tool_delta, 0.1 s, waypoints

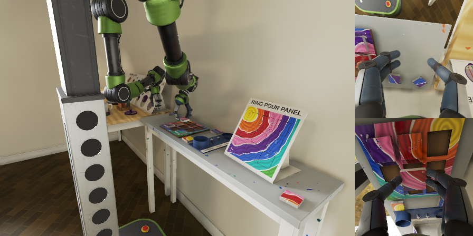R 36 350 1129, 5 100 -1, 83 -4 55, 47, tips 0 -33 145, 12 32 147, -12 32 147. L -155 313 1291, 0 100 -1, -55 1 84, 56, tips 0 37 145, 12 -36 146, -12 -36 146. Base. Camera 420, 0 30 95, 100 0 0

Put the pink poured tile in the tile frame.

R499500502503498500486t500509498i500492499m500492499 L500499499501500501499t500500499i500500500m500500500 B500500500
